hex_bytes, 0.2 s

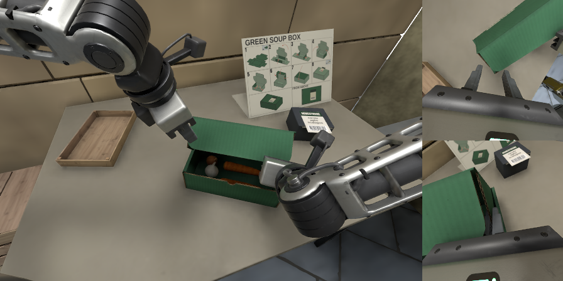R 173 353 268, 21 59 78, 96 4 -29, 2. L -54 247 278, 22 91 35, 50 20 -84, 45. Base. Head 11 46. Camera 480, 0 72 70, 100 0 0

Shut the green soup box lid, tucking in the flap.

800800800800800800FF093B8308077607799B4985800800800800800
